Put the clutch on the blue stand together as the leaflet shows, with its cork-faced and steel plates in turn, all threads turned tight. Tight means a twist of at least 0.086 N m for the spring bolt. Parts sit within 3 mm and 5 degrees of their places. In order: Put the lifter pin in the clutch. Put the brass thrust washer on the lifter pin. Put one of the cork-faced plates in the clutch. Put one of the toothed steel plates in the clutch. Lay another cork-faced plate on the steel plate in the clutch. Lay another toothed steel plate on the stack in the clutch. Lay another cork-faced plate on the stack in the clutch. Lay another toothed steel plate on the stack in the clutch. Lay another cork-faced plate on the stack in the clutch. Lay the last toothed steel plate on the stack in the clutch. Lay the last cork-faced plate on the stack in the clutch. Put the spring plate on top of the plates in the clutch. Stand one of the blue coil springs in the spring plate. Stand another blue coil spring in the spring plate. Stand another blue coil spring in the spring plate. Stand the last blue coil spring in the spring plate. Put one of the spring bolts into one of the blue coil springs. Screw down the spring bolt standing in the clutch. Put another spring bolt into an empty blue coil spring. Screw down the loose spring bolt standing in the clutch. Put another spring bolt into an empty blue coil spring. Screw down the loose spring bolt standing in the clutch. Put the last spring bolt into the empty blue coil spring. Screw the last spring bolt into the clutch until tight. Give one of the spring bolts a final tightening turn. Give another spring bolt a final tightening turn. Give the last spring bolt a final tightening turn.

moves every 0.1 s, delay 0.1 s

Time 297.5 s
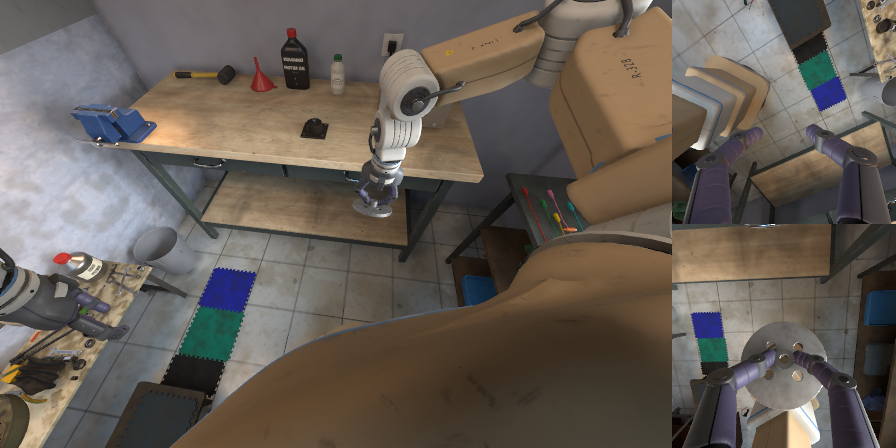C556 R528612348499599515599503487016t500484645i500516646e577519335 L402605271500600500417500556050t500534646i500467647e373522230 E474556

R496484501503479499500
R496484502503480499500
R496484502503480499500
R496486502503482499500
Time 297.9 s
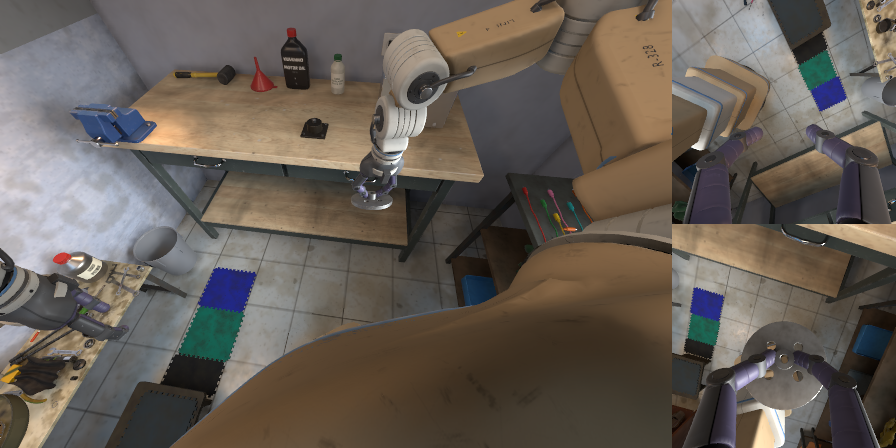C556 R526606349495598518598502519016t500484645i500516646e578516334 L402605271500600500417500556050t500534646i500467647e373522230 E474556

R497489501502486499500
R499493500501492500500
hold
hold
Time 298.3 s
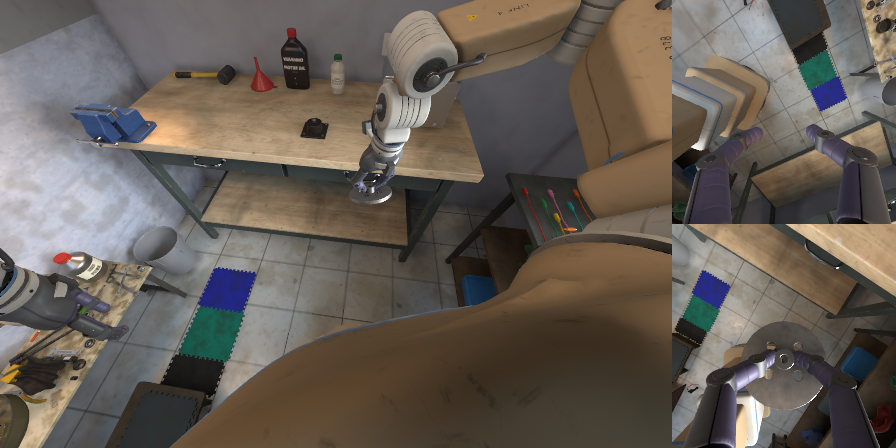C555 R525603350492598519594500535016t500484645i500516646e579514334 L402605271500600500417500556050t500534646i500467647e373522230 E474556

hold
hold
R501498498
hold
R501498498
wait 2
E502499
E519496
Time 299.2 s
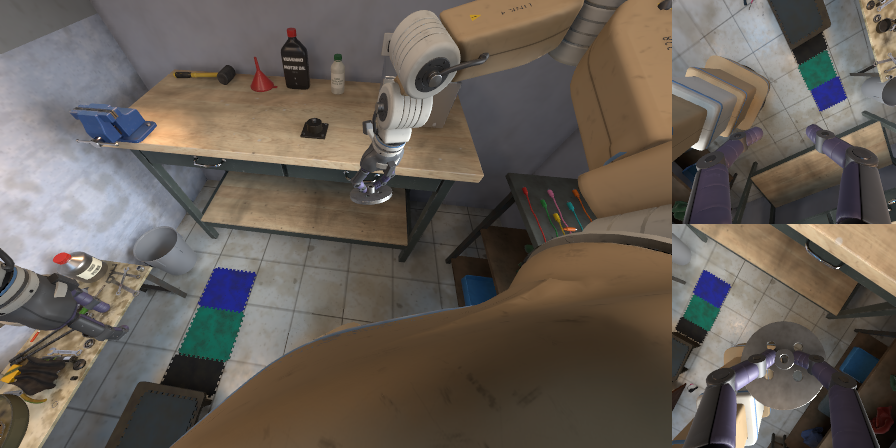C555 R525603349492598519594501535016t500484645i500516646e580514334 L402605271500600500417500556050t500534646i500467647e373522230 E474556

E549490
E582484
E604479
E606479
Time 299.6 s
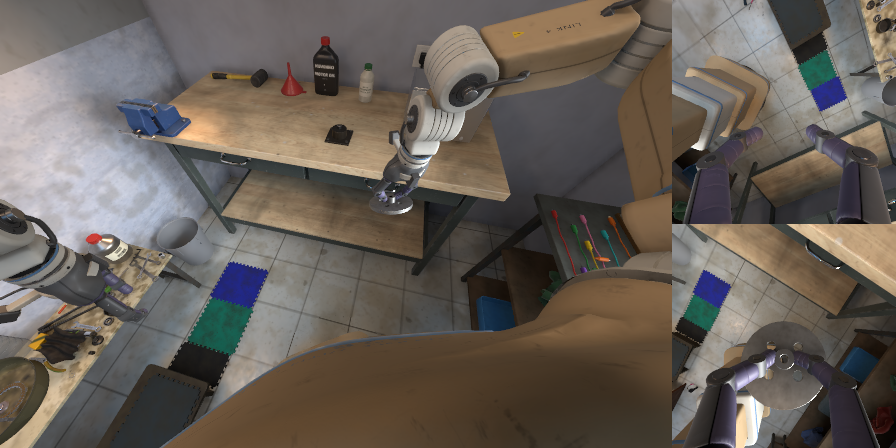C553 R550604341497598520599501514016t500484645i500516646e600515314 L412606292500600500431500573050t500534646i500467647e375523258 E487554

E588482
E555489
hold
hold
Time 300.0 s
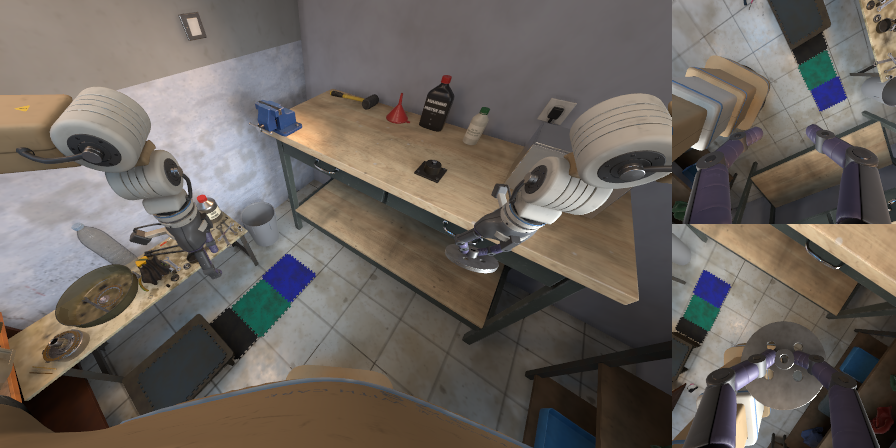C549 R584605317504598520598501479016t500484645i500516646e622516275 L438607318500600500461500592050t500534646i500467647e392524299 E507550

hold
hold
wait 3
B500500497
B500499492
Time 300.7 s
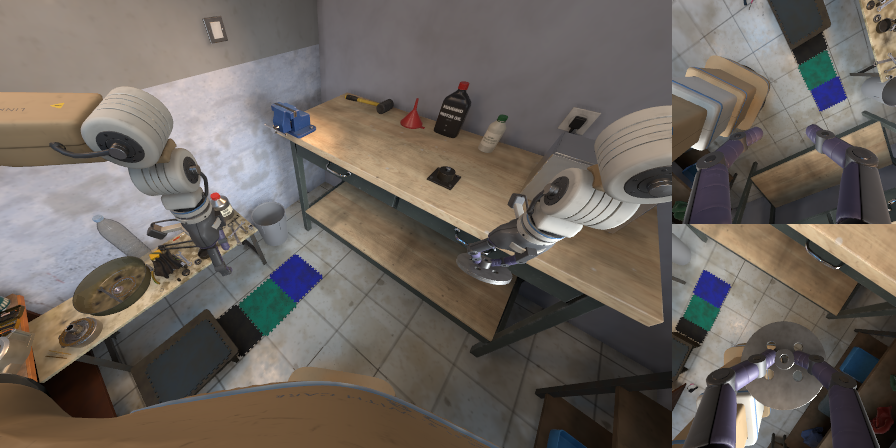C549 R586605316504598520597501477016t500484645i500516646e623516272 L440607319500600500463500593050t500534646i500467647e393524301 E508549

B500497487
B501496482
B501495477
B502493471
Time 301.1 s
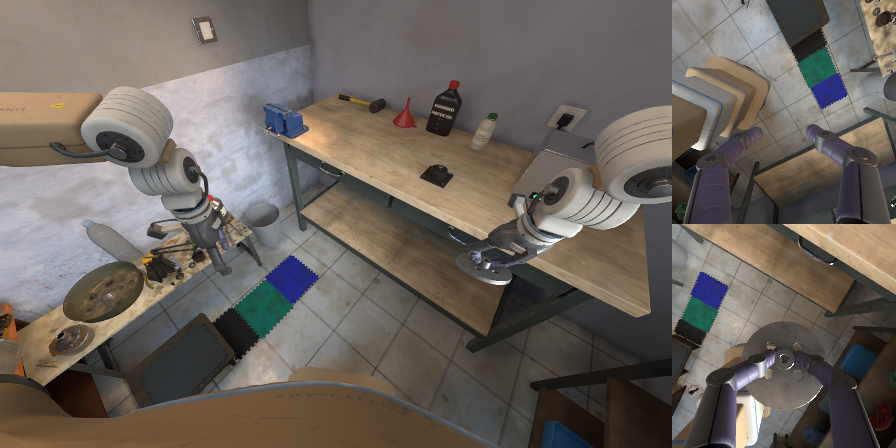C549 R586605316504598520597500477016t500484645i500516646e624516271 L440607319500600500463500593050t500534646i500467647e394524302 E508549

B502492467
B502492462
B502491457
B502489453
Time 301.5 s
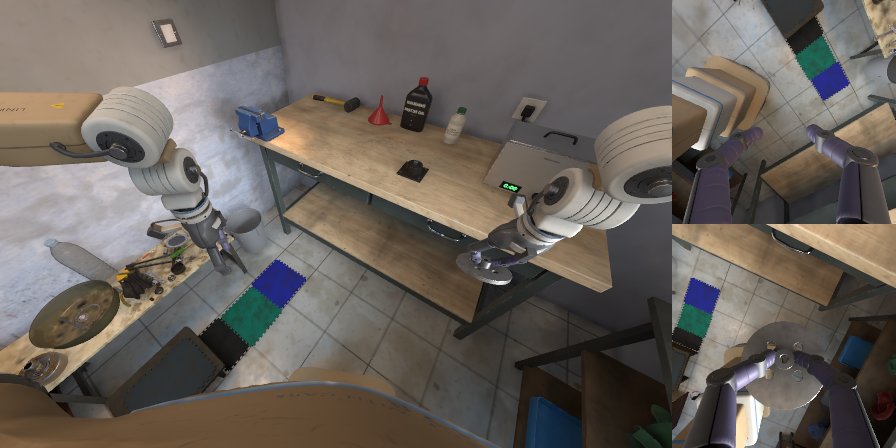C549 R586605316504598520597501477016t500484645i500516646e624516270 L440607319500600500463500593050t500534646i500467647e395524303 E508549

B503488447
B503487443
B503487440
B503486435
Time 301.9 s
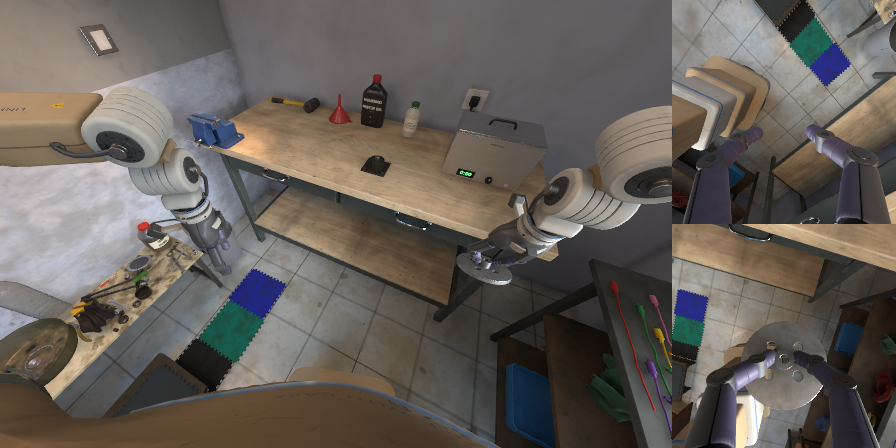C549 R586605316504598520597500477016t500484645i500516646e625516269 L440607319500600500463500593050t500534646i500467647e396524304 E508549

B503485433
B503484429
B504483426
R501499499500500499500 B504482423
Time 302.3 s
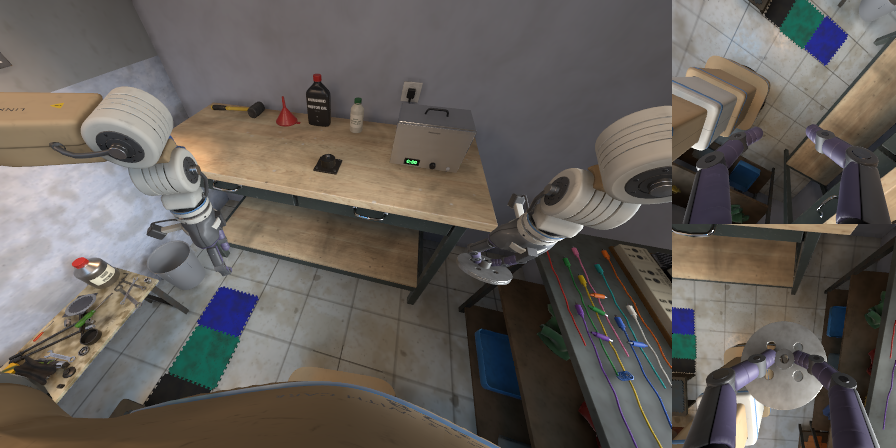C549 R586605316504598520597500477016t500484645i500516646e625516269 L440607319500600500463500593050t500534646i500467647e397524304 E508549

R501499499 B503482421
B503482418
B504482417
B504481414
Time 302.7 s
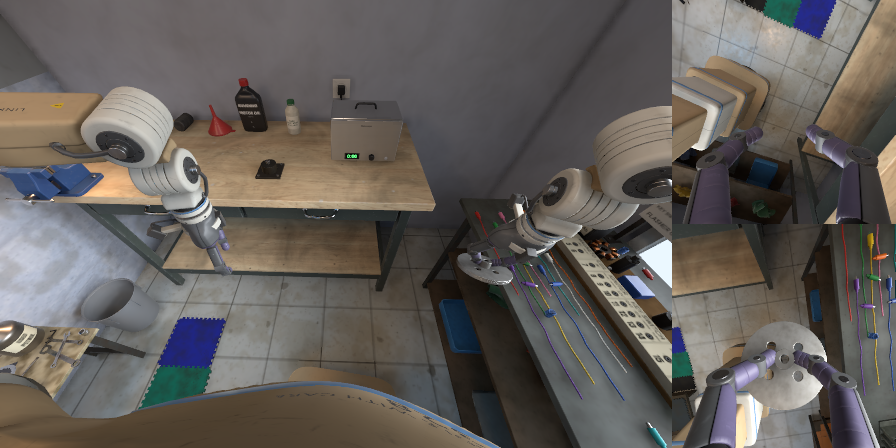C549 R586605316505598520597500478016t500484645i500516646e625516269 L440607319500600500463500593050t500534646i500467647e397524305 E508549

B504480413
B504480414
B504480413
B504480412
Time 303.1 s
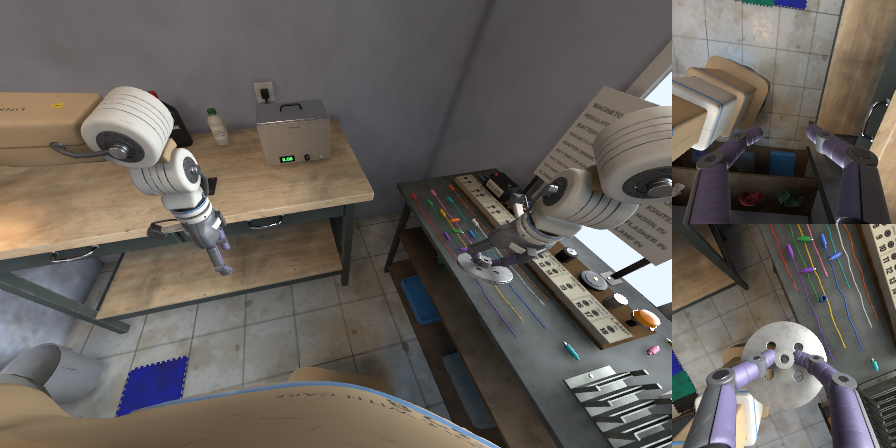C549 R586605316505598520597500477016t500484645i500516646e625516268 L440607319500600500463500593050t500534646i500467647e397524305 E508549

B503481413
B503481413
B504481415
B504481415
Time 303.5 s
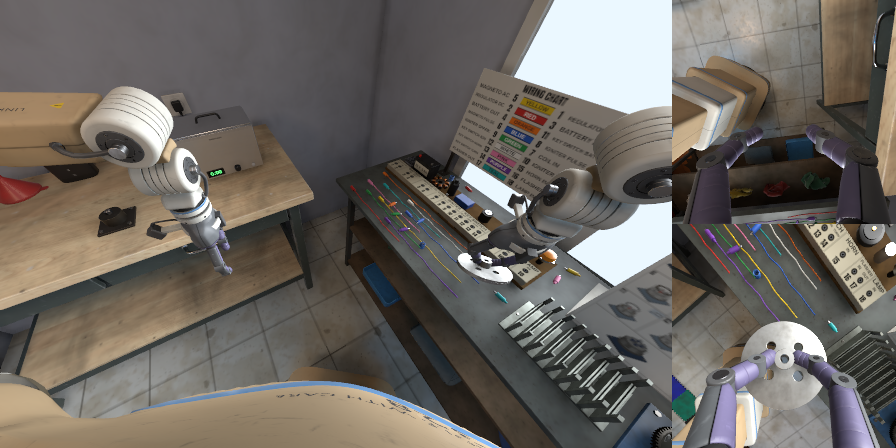C549 R586605316505598520597500478016t500484645i500516646e625516269 L440607319500600500463500593050t500534646i500467647e396524305 E508549

B504481414
B504481417
B504481419
B503482423
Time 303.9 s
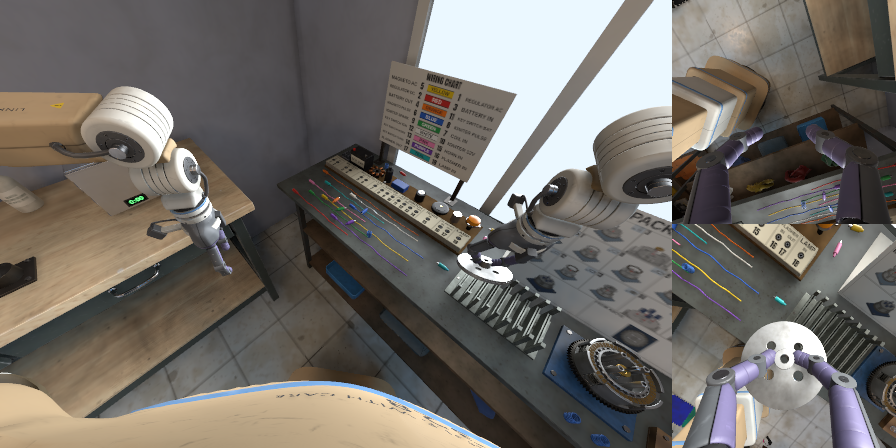C549 R586605316505598520597500477016t500484645i500516646e625516269 L440607319500600500463500593050t500534646i500467647e396524304 E508549

B503483425
B503484426
B503485431
B503485434
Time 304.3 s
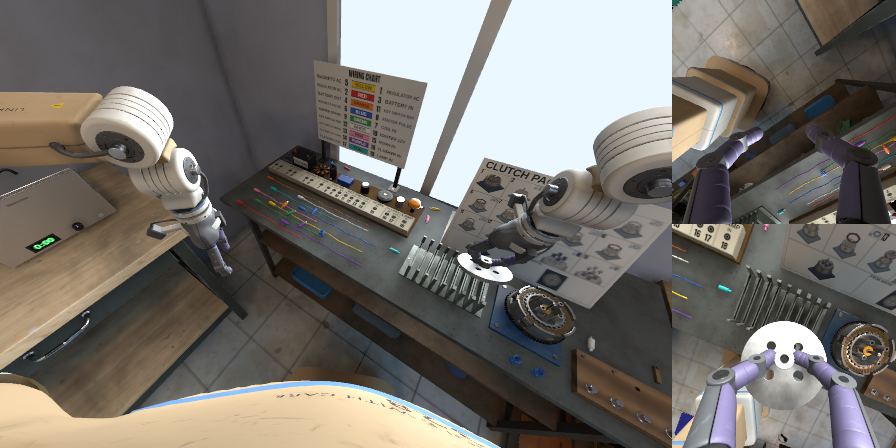C549 R586605316505598520597500478016t500484645i500516646e624516269 L440607319500600500463500593050t500534646i500467647e396524304 E508549

B503486439
B503487442
B503488445
B502489449
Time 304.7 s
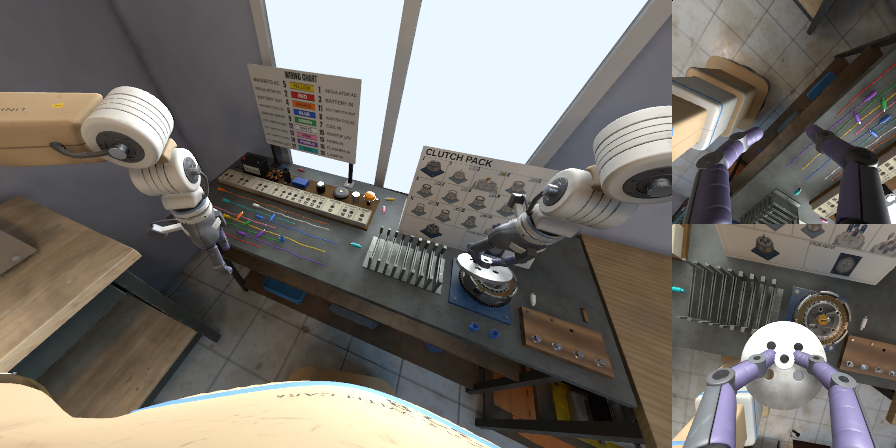C549 R586605316505598520597500477016t500484645i500516646e624516270 L440607319500600500463500593050t500534646i500467647e395524303 E508549

B502489453
B502491459
B502492464
B502493468
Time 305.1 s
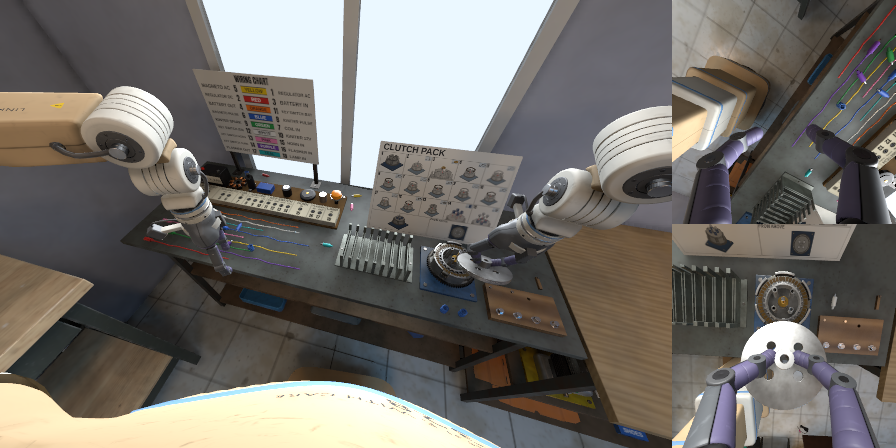C549 R586605316505598520597500477016t500484645i500516646e623516271 L440607319500600500463500593050t500534646i500467647e394524303 E508549

B502494474
B501495479
B501496483
B501498489
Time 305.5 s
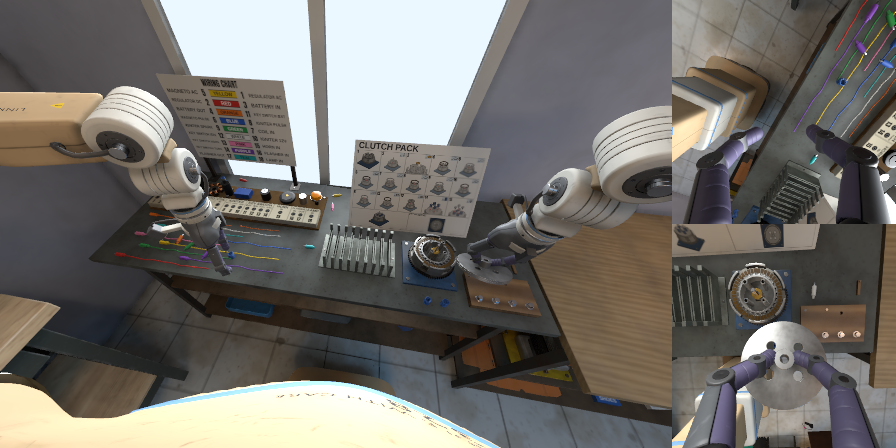C549 R586605316505598520597500477016t500484645i500516646e623516272 L440607319500600500463500593050t500534646i500467647e394524302 E508549

B500499495
hold
hold
hold
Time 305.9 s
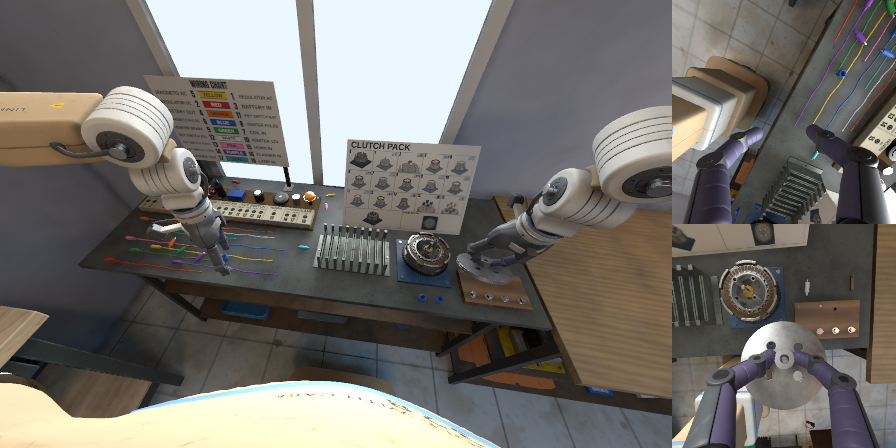C549 R586605316505598520597500477016t500484645i500516646e622516273 L440607319500600500463500593050t500534646i500467647e393524301 E508549

R499499501501500500500
R495503509505499499500
R490507519509498498500
R486511527513497498500
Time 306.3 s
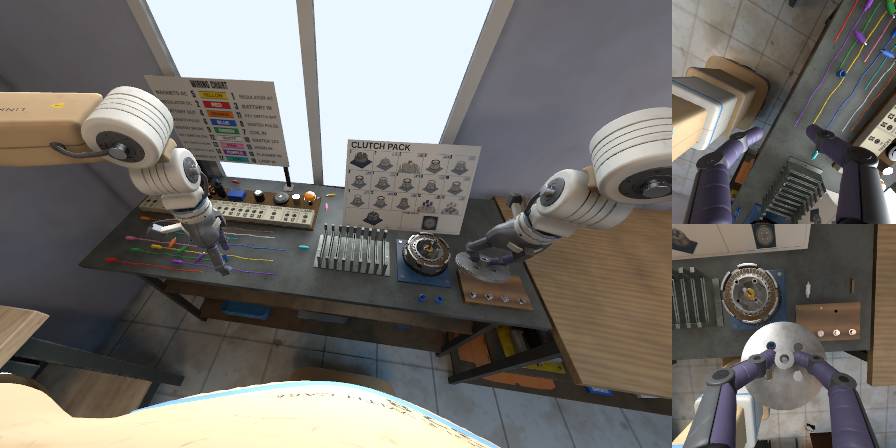C549 R585606319506597525598500478016t500484645i500516646e620518275 L440607319500600500463500593050t500534646i500467647e393524301 E508549

R484512532515497498500t500516493i500478490
R483513533516497497500t500509497i500487494
R484513533517497497500
R487511526514497498500t500496504i500505505
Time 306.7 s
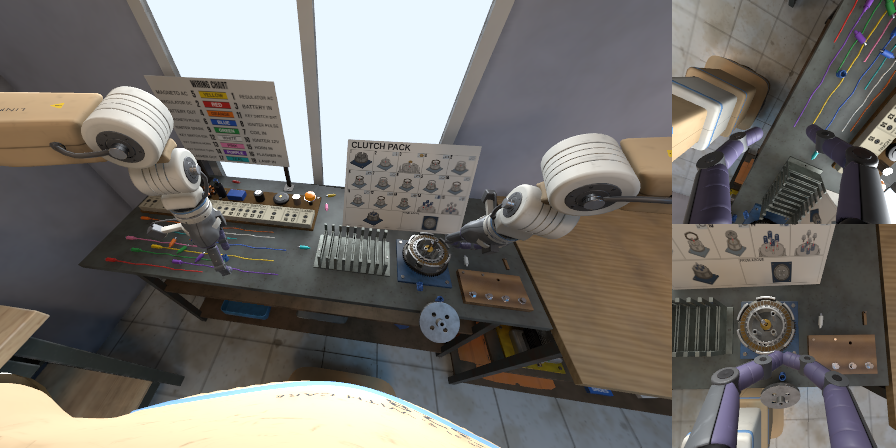C549 R578612334508589544598500483000t500493642i500504642e614524282 L440607319500600500463500593050t500534646i500467647e393524301 E508549

R494505512508499499500t500497504i500504505
Rt500499503i500502504
Rt500503501i500498501
Rt500505500i500496500
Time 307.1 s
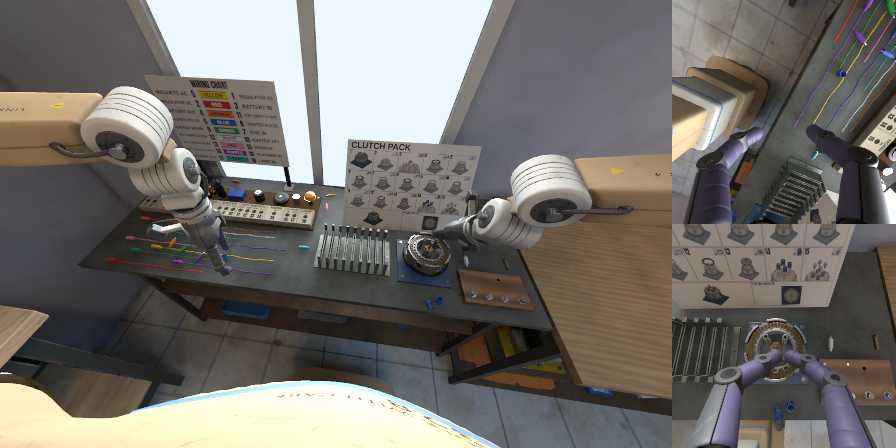C549 R576614339508584553599500484001t500491646i500508647e613527283 L440607319500600500463500593050t500534646i500467647e393524301 E508549

R500499499t500504498i500494497
Rt500510495i500484492
Rt500509496i500486494
R505497491498502501500t500504498i500492496
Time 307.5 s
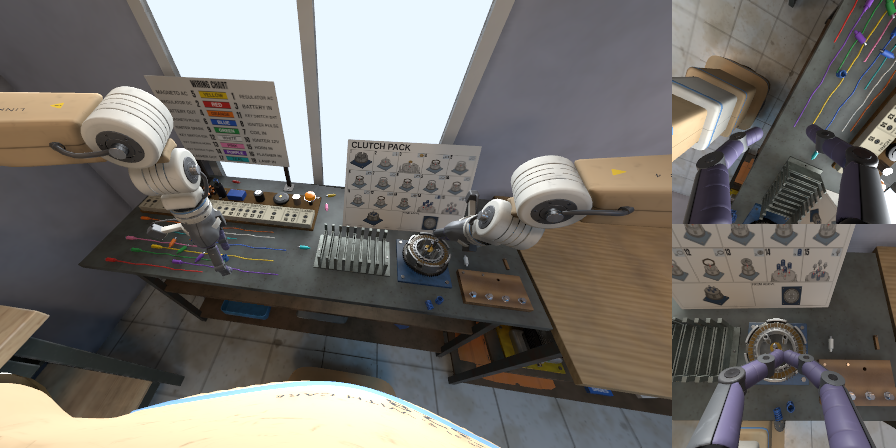C549 R576614339508584553599500484000t500494645i500505646e613527283 L440607319500600500463500593050t500534646i500467647e393524301 E508549

R512495480494504501500t500489500i500509500
R519494467491506502500t500478501i500525501
R526493457488508504500t500477501i500528501
R530492452486510504500t500482500i500521500
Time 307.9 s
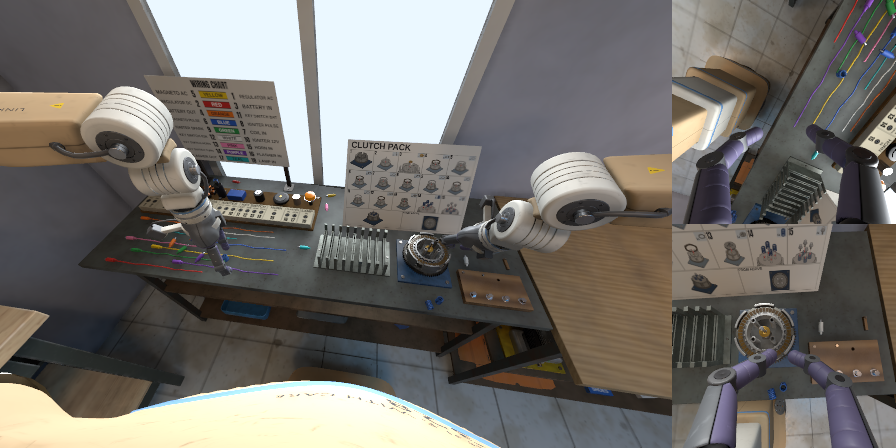C549 R583613326509590542597501476032t500475647i500523647e620524277 L440607319500600500463500593050t500534646i500467647e393524301 E508549

R531492450484510504500i500510500
R529496450485510504500
R528500450486510504500t500499500i500501500
R527507449488510504500e522502469
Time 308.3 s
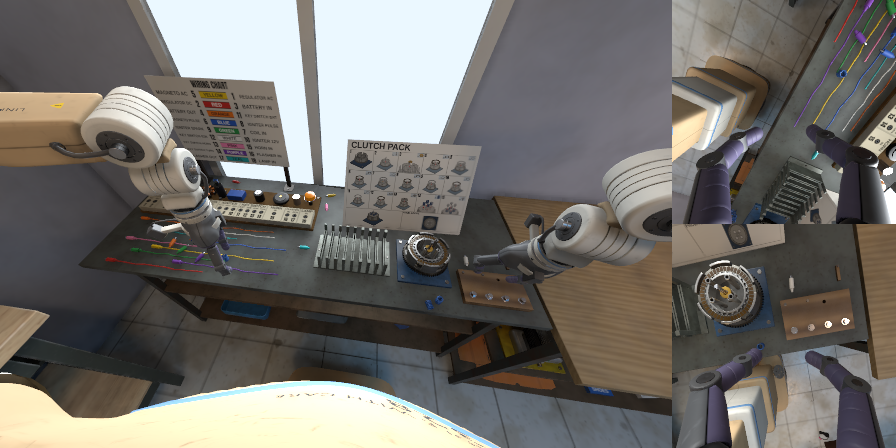C549 R595612305508597522593501462050t500466646i500533647e631522265 L440607319500600500463500593050t500534646i500467647e393524301 E508549

R525514450490510504500e521509468
R524518450492510504500
R523520451493510504500
R522520452493510503500
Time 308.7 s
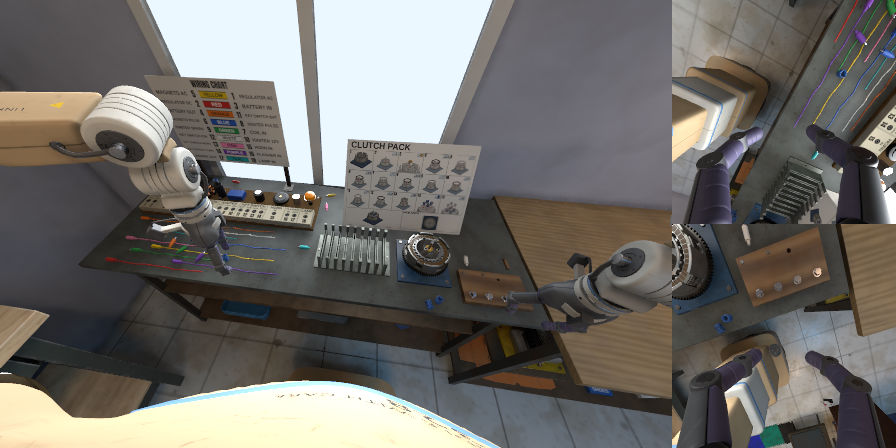C549 R605618287504599511587501450050t500466646i500533647e639526253 L440607319500600500463500593050t500534646i500467647e393524301 E508549

R520519455493509503500
R516516463494507503500
R512511473496505502500
R507506483497503501500
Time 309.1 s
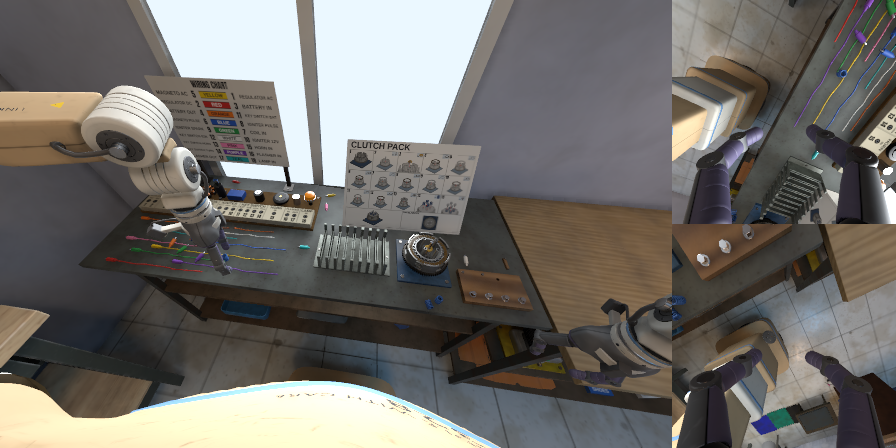C549 R612626270500600501580501440050t500466646i500533647e645534235 L440607320500600500463500593050t500534646i500467647e393524302 E508549

hold
hold
hold
hold
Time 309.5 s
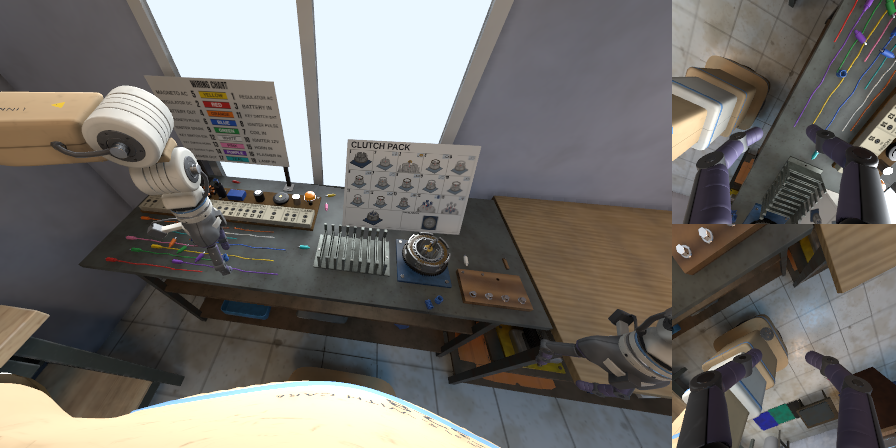C549 R614627267500600499579500439050t500466646i500533647e645535231 L440607320500600500463500593050t500534646i500467647e393524302 E508549

hold
R500498500
hold
R499498500
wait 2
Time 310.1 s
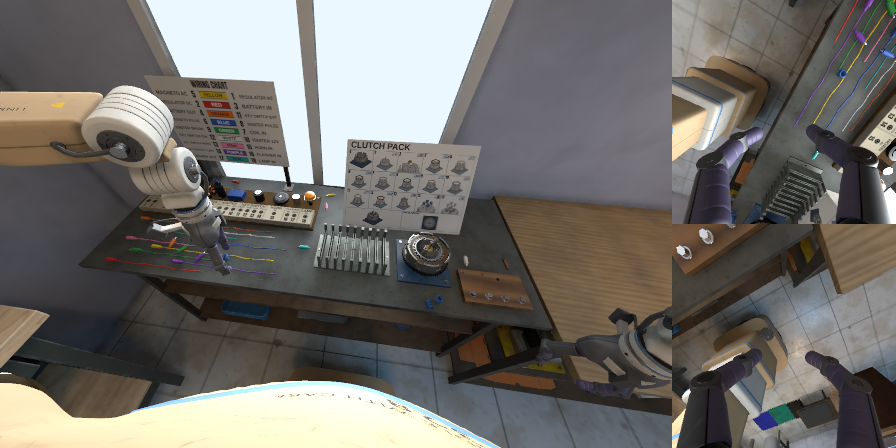C549 R614627267500600499579500439050t500466646i500533647e645535231 L440607320500600500463500593050t500534646i500467647e393524302 E508549

R502507493500507500500 L490500491e492497494
R504516486500514500500 L481501483e484494487
R505524479501520500500 L476501478e479492482
R506529476501524500500 L474501476e478491479
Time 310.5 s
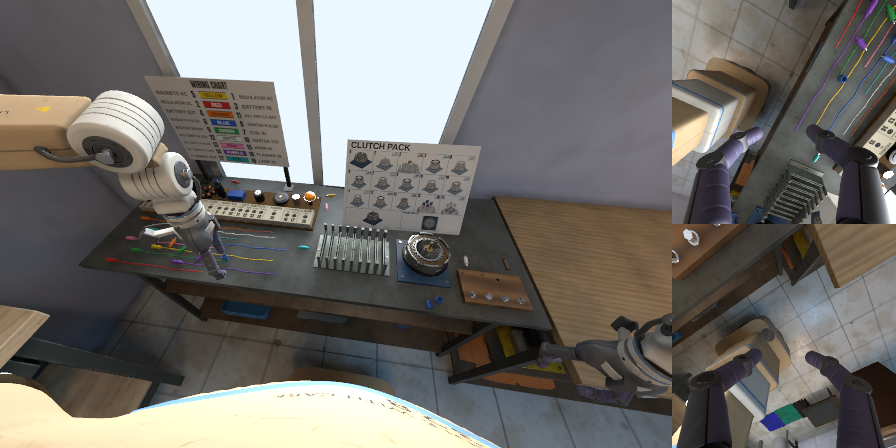C549 R615632264499600499570500429050t500466646i500533647e646538227 L435608315500600500463499593050t500534646i500467647e387522296 E508549

R507530475500525499500 L473502476e478492477
R507530475500525499500 L473502477e479495476
R508531474501526500500 L473503477e479502475
R508530475501525500500 L476505478
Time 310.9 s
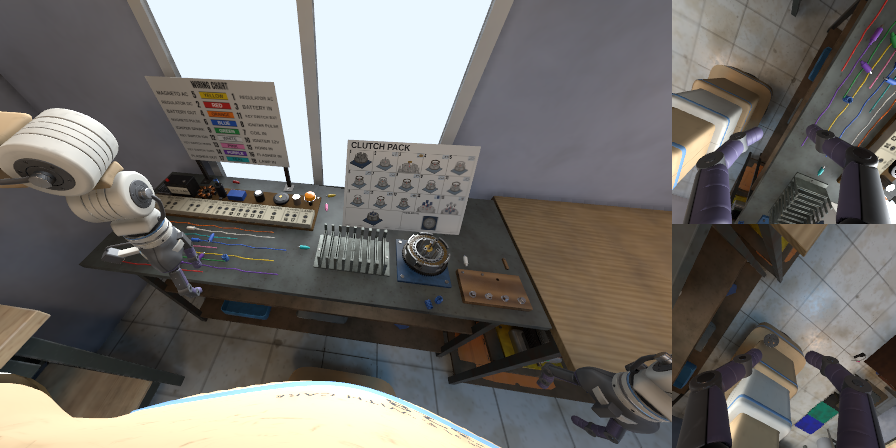C549 R618646253500600499539499408050t500466646i500533647e646541222 L424609306500600501463499593050t500534646i500467647e377521285 E508549

R508529476501525500500e499507493 L479510479
R508528476501524500500e499507497 L481517481
R506522481501519500500e499506500 L486522484
R504515486500513500500e499506499 L489526486e496509496
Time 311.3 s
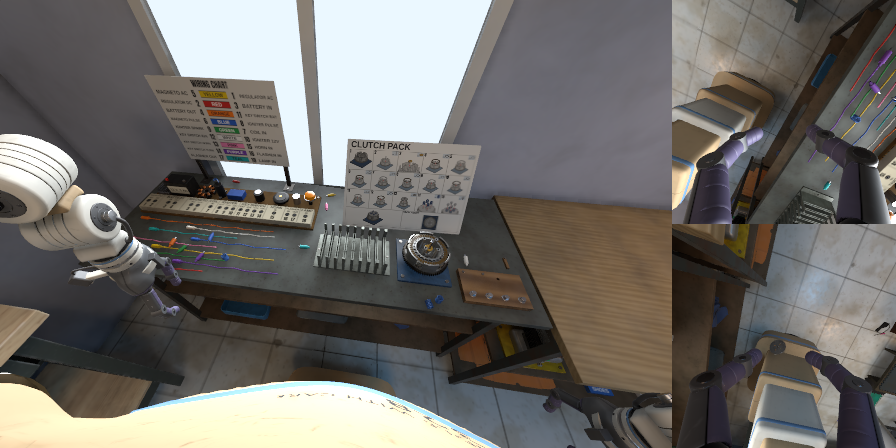C549 R622658244500600500504500400050t500466646i500533647e646543221 L416614298500600500462500593050t500534646i500467647e370527277 E508549

R502508492500507500500e498505499 L490530486e493516493
Re499502498 L490529487e492521491
R499499499 L491526487e493519489
L493522490e496514491
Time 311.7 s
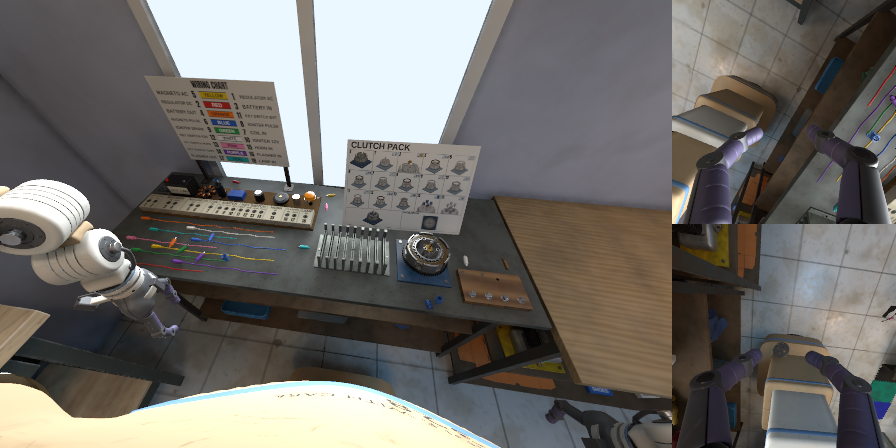C549 R623662241500600500495500400050t500466646i500533647e645545220 L412628292500600500463500593050t500534646i500467647e368535274 E508549

L496512494
hold
hold
hold
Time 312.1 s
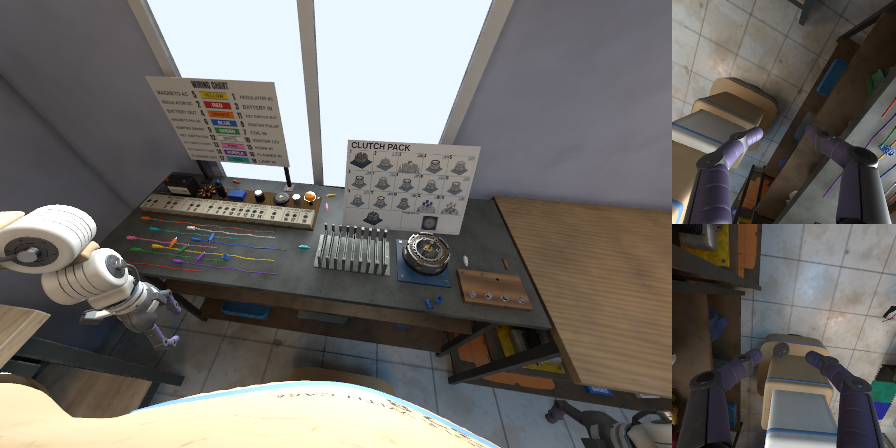C549 R623662241500600500495500400050t500466646i500533647e645545220 L410633290500600500463500593050t500534646i500467647e367537273 E508549

hold
R500501499 L499502499e499505498
R500506499e500508499 L499506499e499512497
R499511499e500514498 L500511499e499518497
R499515499e500518498 L500515499e499522498
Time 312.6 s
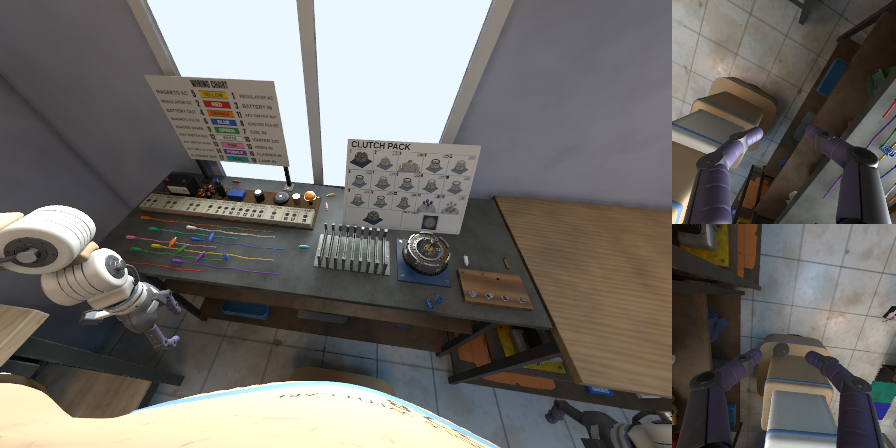C549 R623662241500600500495500400050t500466646i500533647e645545220 L410632290500600500463500593050t500534646i500467647e367539272 E508549

R500520499e500522499 L500520499e499526498
R500524500e500525500 L499524499e500529499
R500527499e499528501 L499528499e500530499
R500527499e499527502 L500527499e500529500
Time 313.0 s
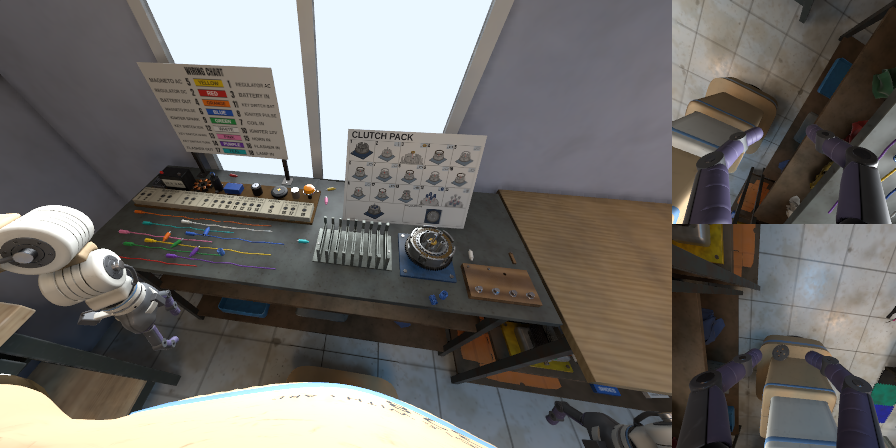C549 R623663240500600500495500400050t500466646i500533647e645547219 L410633290500600500463500593050t500534646i500467647e367542271 E508549

R499523499e500524501 L500523499e500526500
R499522499e500524500 L500522499e500525499
R500521499e500523500 L500522499e500525499
R500520499e500522500 L499520499e500523499
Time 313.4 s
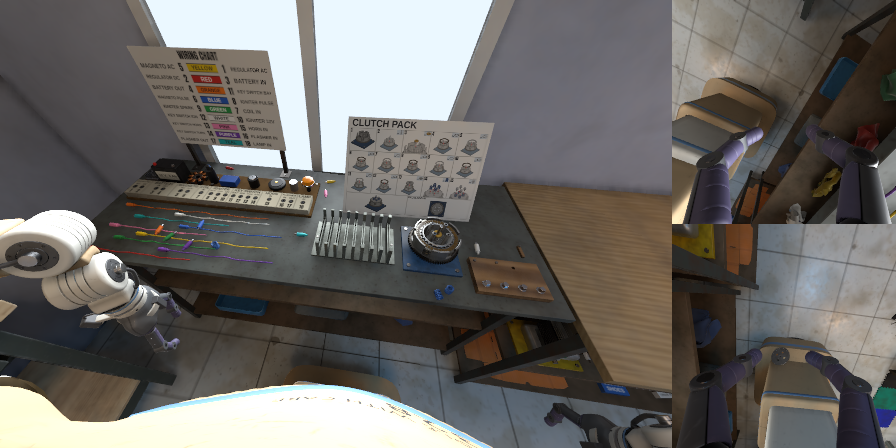C549 R623664239500600500496500400050t500466646i500533647e645547219 L410634289500600500463500593050t500534646i500467647e367543270 E508549

R500520500e500522500 L499520499e500523500
R500521499e500522500 L500521500e500524500
R500519500e500521500 L500519500e500523500
R499520499e500521501 L499520499e500523500
